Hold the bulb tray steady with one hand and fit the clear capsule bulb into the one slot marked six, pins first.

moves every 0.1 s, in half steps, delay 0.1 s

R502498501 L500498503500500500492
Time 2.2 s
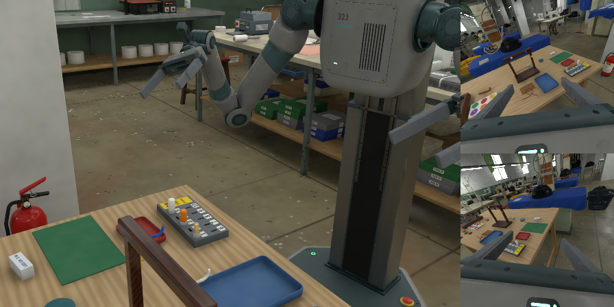C523 R450585555461536415421535550128e505629653 L576574429412542478481510598128e681610472

R503506492502494501500 L485502506500504500500
R504516478502486504497 L460510509500512497486
R505530458504474508500 L425520515499522494500
R506542439506466512500 L396528520500530490487
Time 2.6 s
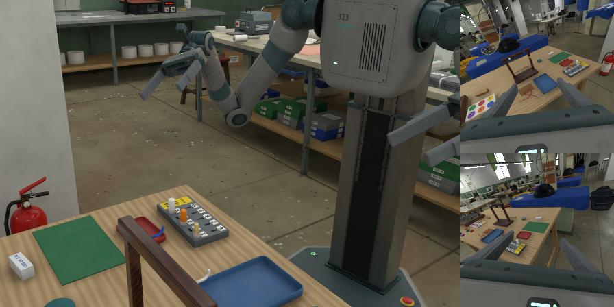C523 R451586553465536414418533547125e505628653 L572575430412543481484510598106e679610471

R508550431507458513500 L378534527500534490500e410488450
R509552426509456515495 L371536529500536490486e394490454
R511552427509454515500 L370540531502538491500e385494459
R513554427509454515500 L372540532500538490487e381490464
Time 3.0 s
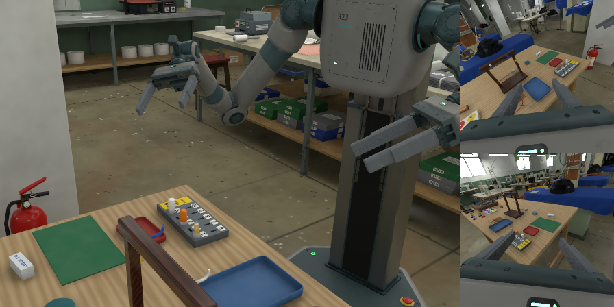C523 R452595541483538409407525528120e501627653 L552581433412548499504510599079e666608463

R515556428507454513500 L373542533500538490500e378488469
R515556428507454513496 L373544533500538490486e373484475
R514558433508456516500 L376546533500538490500e371482481
R514558433508456516500 L377550534500538490487
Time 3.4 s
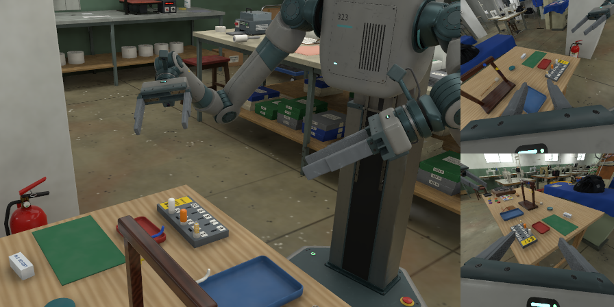C523 R454604528504542409401516503116e494623647 L530588438417553518527508596052e647606458

R516560434509456515500 L380552534500538490500
R517560435509454515500 L382556535500538490497
R518562438509454515500 L385562538500538490500
R520564442509456515500e466480416 L391568540500538490500
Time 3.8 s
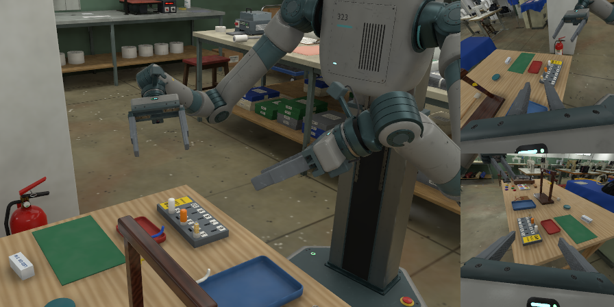C523 R456615517523548415403508478116e487620637 L510597444427558536548505588036e626602456

R519566446509458515500 L400574541500536490500
R522564452507460513500 L413576541500534490500
R519556462507464513500 L432572539499528492500
R519546472505472509500 L454564533499524494500
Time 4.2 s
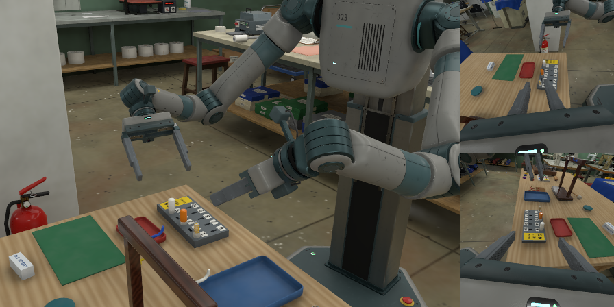C523 R459626508539554425411502455116e482617624 L493610450440561551566501575036e605596457

R513530483505480506500 L474544523498516496500
R509516492 L490524513
hold
hold
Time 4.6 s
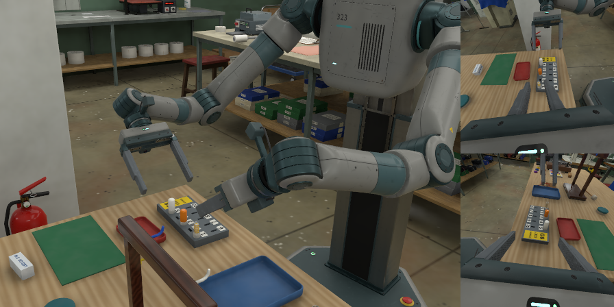C523 R461632505546557432417501445116e480614617 L488617453446563556573500569036e596592460

hold
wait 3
R504496501
L504496501
hold
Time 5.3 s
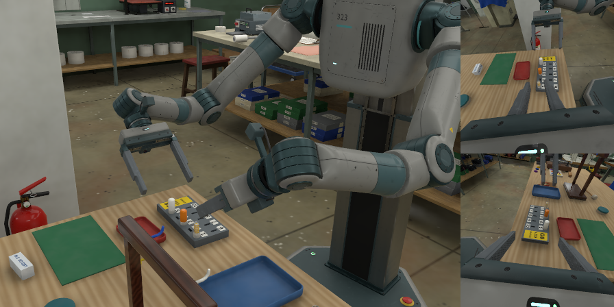C523 R461632505546557432417500445116e480614617 L488618454446563556572500569036e596592460

hold
hold
R508504496499500502496 L499504504e488504509
R514512488499500502492 L497514510
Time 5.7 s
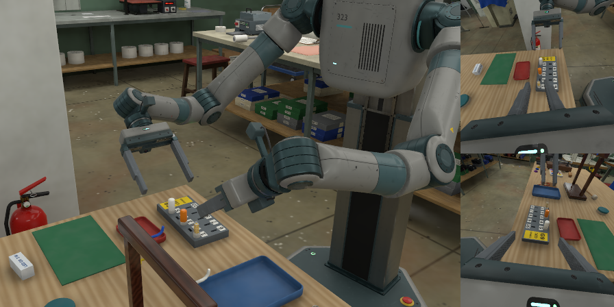C523 R461631505546557432417500445115e480614617 L488618453446563556572500569036e596593460

R522520479 L493526515
R525526471 L491532518
R527530468 L489536517
R527532468500502500500 L489538517
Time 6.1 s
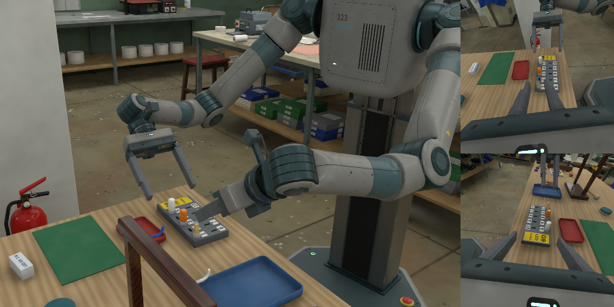C523 R464635501545557431417500445108e481616616 L487622456446563556572500569036e595595462

R521528473 L492532514
R516520479500502500497 L494524511
R510510487 L497512508
hold
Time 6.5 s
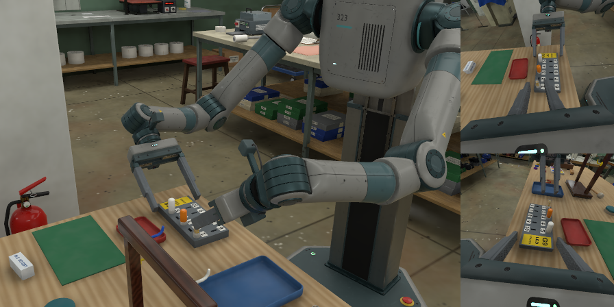C523 R468640496545557431416500445105e484618613 L485627458446563556572500569036e594597464

hold
R503498502502500501460 L502498501
R502498501502500501460
R502498501500500500490
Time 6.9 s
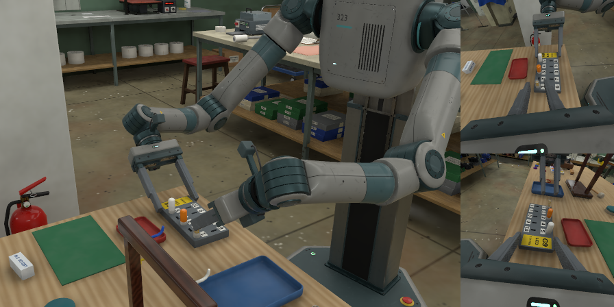C523 R468640496545557431416500446087e484618612 L485628458446563556572500569036e594597464

R502498501500500500490
R502498501500500500490
hold
hold
hold
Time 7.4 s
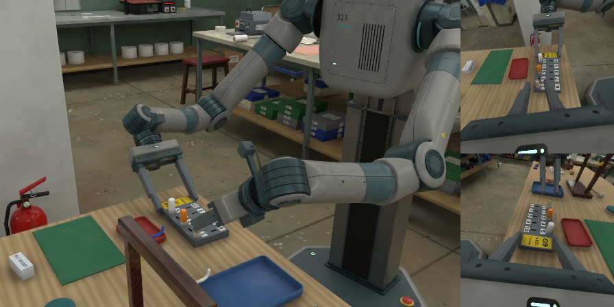C523 R468640496545557431416500446087e484618612 L485628458446563556572500569036e594597464

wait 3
L497506508500500500497
L491516515500500500495
L482528524500500500497
L476534527
L478532526
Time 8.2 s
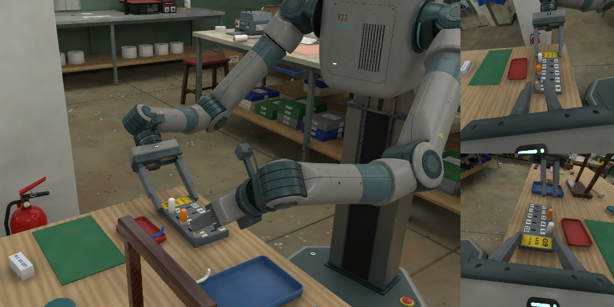C523 R468640496545557431416500446087e484618612 L483630460447563556572500569031e593598465

L483524522500500500500
hold
L497504508
hold
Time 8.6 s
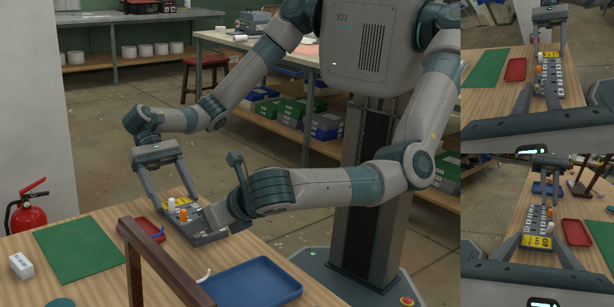C523 R468640496545557431416500445087e484618612 L480635463447563556573500569031e590599468

L502498501500500500495
L503498500
L503498500500500500495
hold
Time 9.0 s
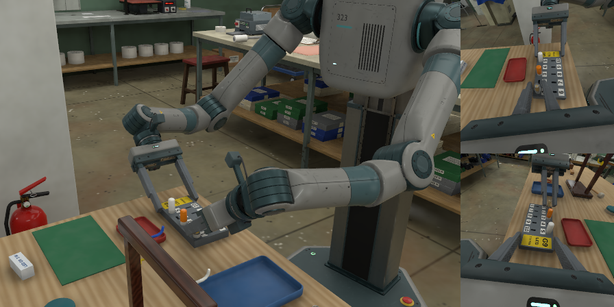C523 R468640496545557431416500446087e484618612 L480635464447563556573500569026e590599468

L502498501500500500495
hold
L503496502500500500495
hold
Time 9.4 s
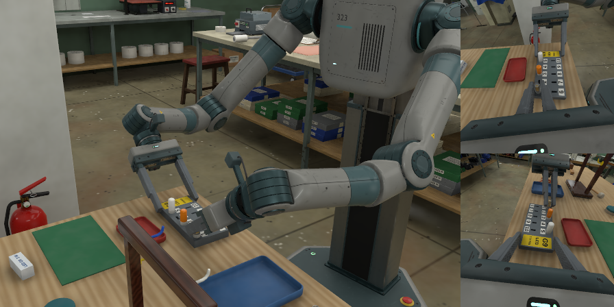C523 R468640496545557431416500446087e484618612 L480636464447563556573500569016e589599468

hold
L503492500
L503484500500500500495
L503474500
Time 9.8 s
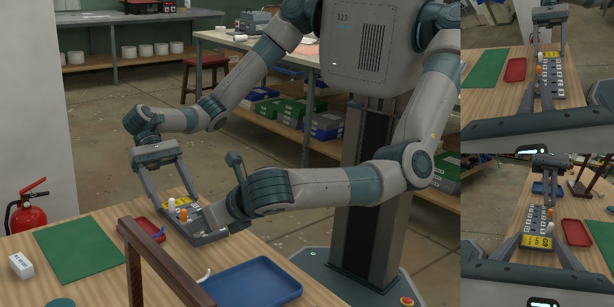C523 R468640496545557431416500445087e484618612 L480635464447563556572500569014e590599468

L502468501
L502468501
L502472501
L503480502
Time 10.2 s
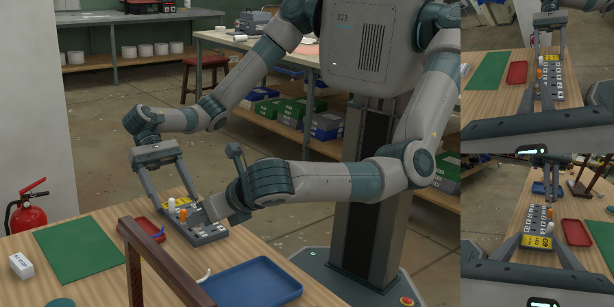C523 R468640496545557431416500445087e484618612 L480631463447563556572500569014e590598467

hold
L503496502502500501500
hold
hold
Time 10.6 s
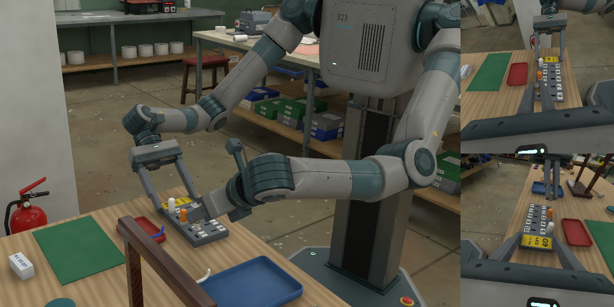C523 R468640496545557431416500445087e484618612 L480629464447563556572500569014e590597466

hold
L503496502499490502500
L506496502499480502500e527532511
Re503500490 L509496502500466500500
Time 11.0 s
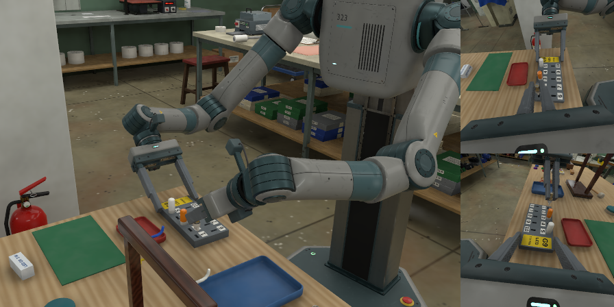C523 R468640496545557431416500445087e484618612 L480629464445563555571500571014e590598466

L510494503500458500500
L510494503502452501500
L509494505500452503500
L509494505500452503500
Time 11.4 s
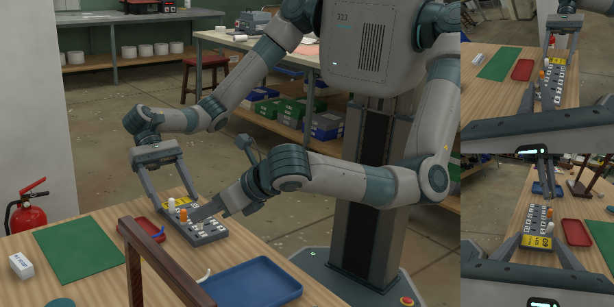C523 R468640496545557431416500446087e485618612 L481629464434563540552500586014e600607469

L511494506500452503500e540552536
L512494504502450501500e533550543
L512494504502450501500e523548548
L512496504500450500500e515544549
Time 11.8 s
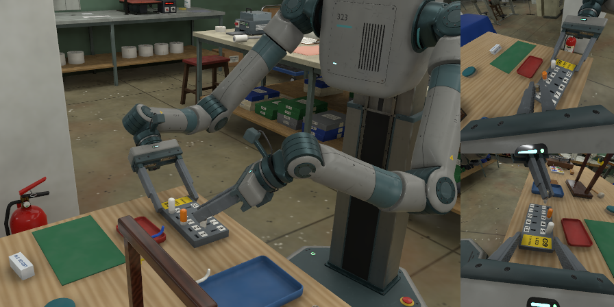C523 R468640496545557431416500446087e485618612 L483628465425563520526500597014e608616475

L512496504499450502500e508544555
L512496504499450502500e499542560
L513496503499450502500e491540567
L513498503500450500500
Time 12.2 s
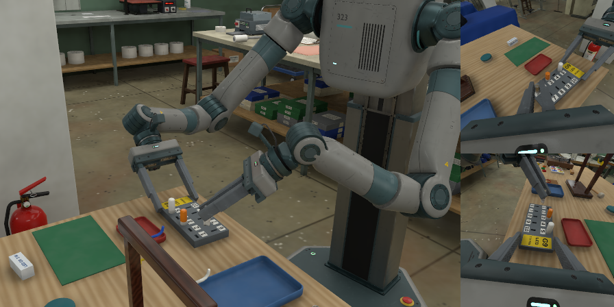C523 R468640496545557431416500446087e485618612 L484628465422562498497500600014e610624483

L513498503500452500500e483526558
L508494503500460500500e500494490
L506494505497470500500e522454413
L505494504497480500500e532410350
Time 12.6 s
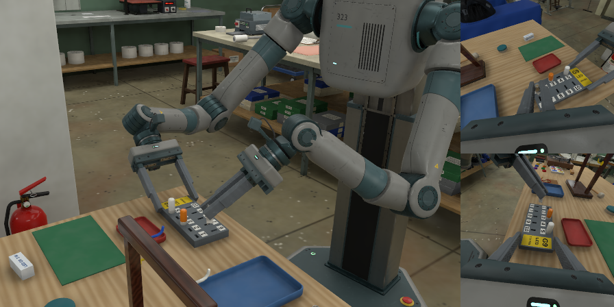C523 R468640496545557431416500446087e485618612 L486627466425562477471500596014e609628492

R503498500 L506502505500484500500e526376328
L508504503503484500500e510346331
L510506503504484498500e490326346
L514506498504482498500e470312368
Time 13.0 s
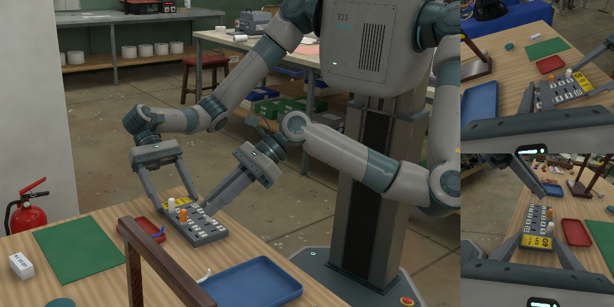C523 R468640496545557431416500446087e485618612 L486627467427561468461501592014e613612467

L514506495504482498500e454320399
L515506491502480497500e444342432
L513504493502480497500e445384463
L511504496502476497500e444420487
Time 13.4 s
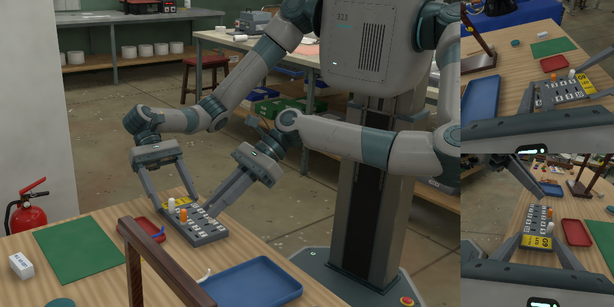C523 R468640496545557431416500446087e485618612 L487628466431561461451500587014e607583449

L508504499501470498500e438454508
L507504501500466500500e438480521
L506506499500468500500
L506504499500476500500
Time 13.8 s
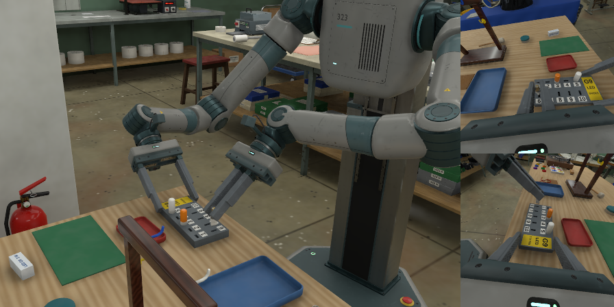C523 R468640496545557431416500446087e485618612 L488629466439562451437500578014e598573448

hold
hold
L502498501500498500500
hold
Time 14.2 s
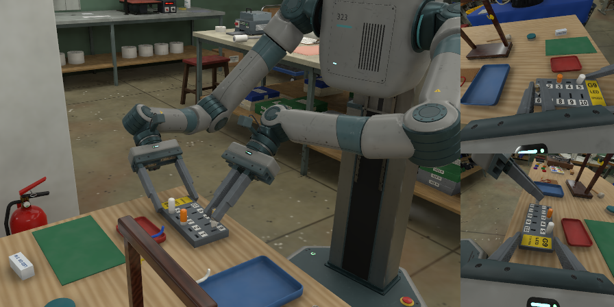C523 R468640496545557431416500446087e485618612 L489630465443562446431500572014e594574451

hold
hold
L502504501
L502510501
L502514501
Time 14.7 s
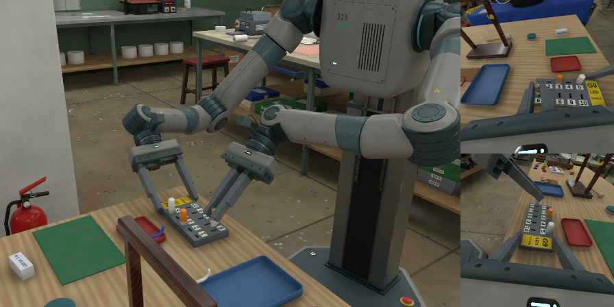C523 R468640496545557431416500446087e485618612 L489630466444562446431500572014e593574451

L502512501
L502510501
L502508501
L503508500
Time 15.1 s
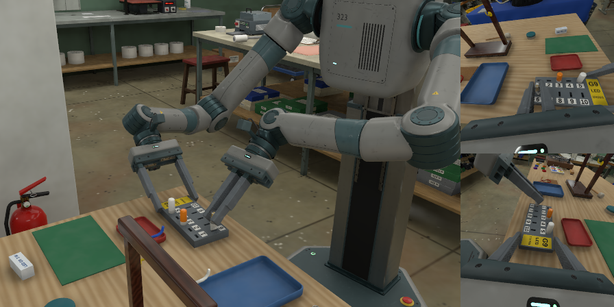C523 R468640496545557431416500446087e485618612 L488633466443562446431500572014e593576452

L503506500
L503506502500500500500
hold
hold
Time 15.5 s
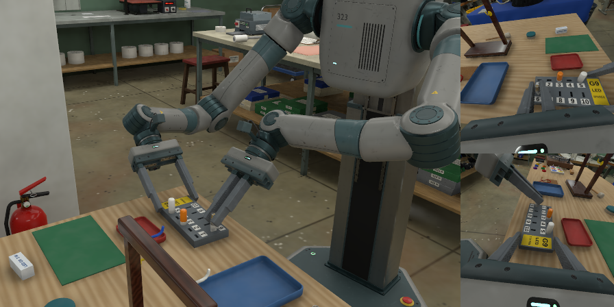C523 R468640496545557431416500446087e485618612 L489634466443562446431500572014e593575452

L502498501
L502500501
hold
L502504501
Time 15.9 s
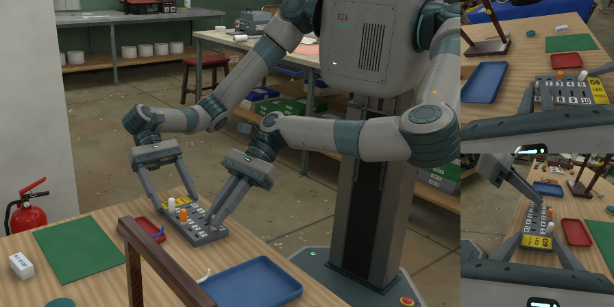C523 R468640496545557431416500445087e485618612 L489635466444562446431500572014e593575452

L502506501
L502506501
L502506501
L502504501
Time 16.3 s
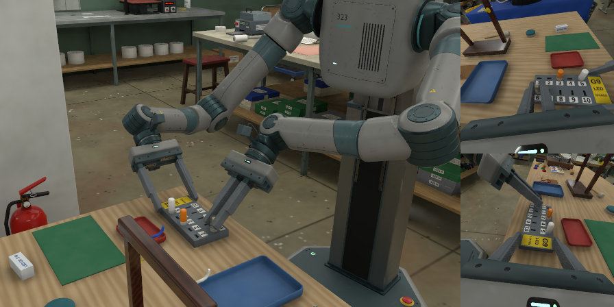C523 R468640496545557431416500446087e485618612 L489636466443562446431500572014e592574452

L502506501
hold
hold
hold
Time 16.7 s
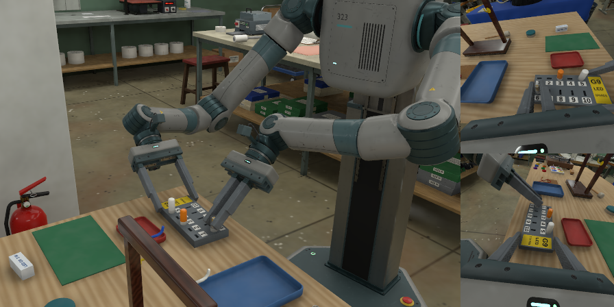C523 R468640496545557431416500446087e485618612 L489636466443562446431500572014e592573452

L502498501500500500500
hold
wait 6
R503498500500500500519 L503498500500500500522
hold
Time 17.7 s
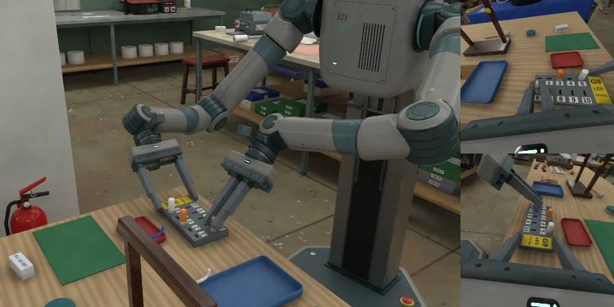C523 R468640496545557431416500446087e485618612 L489636466444562445431500572014e592573452

hold
hold
R502496501 L502496501500502500500
R497488508 L503488502500510500500e507478488
R493478515 L504476505500520500500e520460475
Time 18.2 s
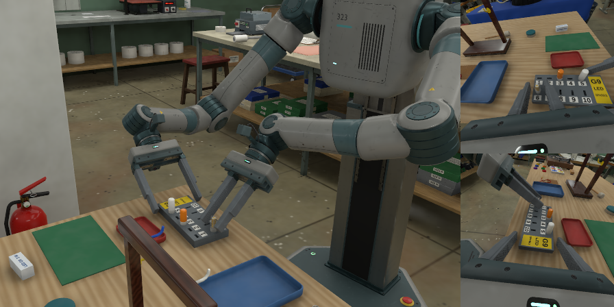C523 R468640496545557431416500446106e485618612 L489636466444562446431500572036e592573452

R488466521 L508456503500532500500e538442461
R488458526 L510440503502542501500e557434453
R485452526 L518434496502546501500e577428446
R486448527 L523436487502550501500
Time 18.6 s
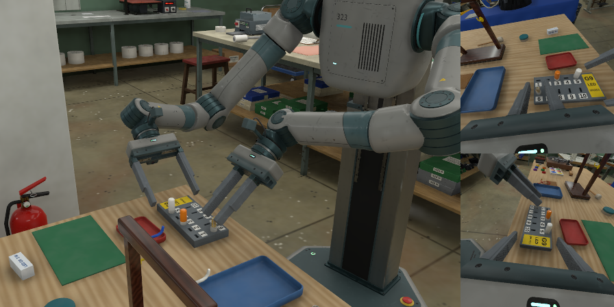C523 R466636499545557431416500446106e483617614 L489630466436562455443501582036e597565446

R486444525 L529446472500550500500
R487444523 L535458461501550498500
R488446521 L539470457501548498500
R490452520 L539478457500544500500e586432473
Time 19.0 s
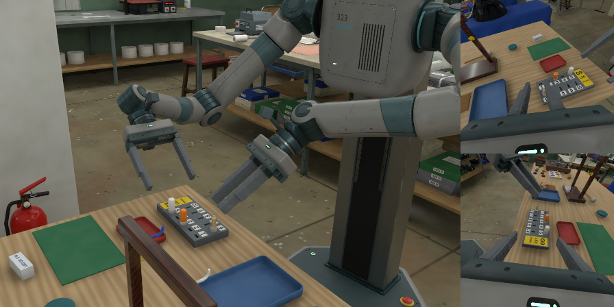C523 R463627503545557431416500446106e480614617 L493621463426562475468501595036e612554438

R492458517 L534486463500538500500e563446483
R495468514 L526490470502530501500e546460490
R495480509 L516494482
hold
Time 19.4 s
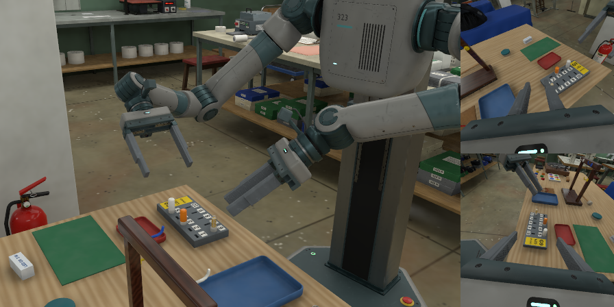C523 R462620506545557431416500446106e477611618 L499618456422562492490501600036e625544434

L504498498500502500500
R502496501
hold
hold
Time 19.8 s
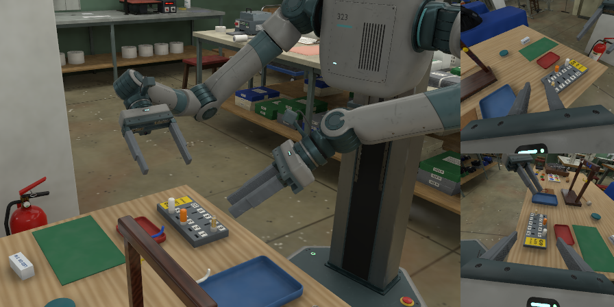C523 R461619506545557431416500446106e476611619 L500618455422562495494500600036e627543434

hold
hold
hold
hold
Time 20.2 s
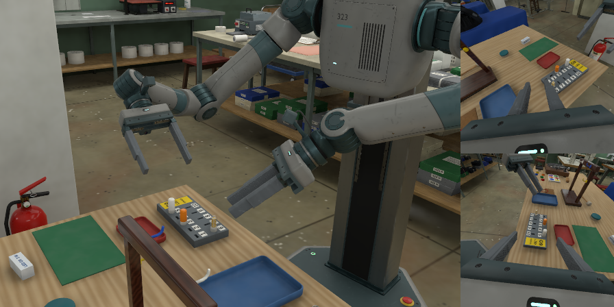C523 R461619506545557431416500446106e476611619 L500618455422562495494500600036e627543434

hold
hold
hold
hold
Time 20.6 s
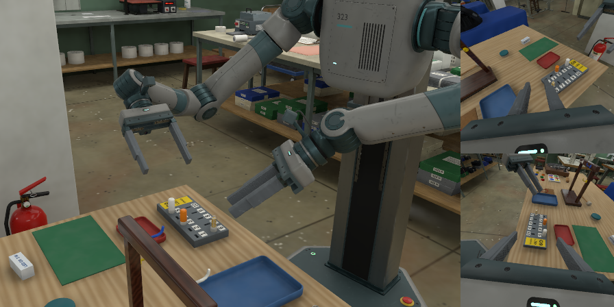C523 R461619506545557431416500446106e476611619 L500618455422562495494500600036e627543434

done
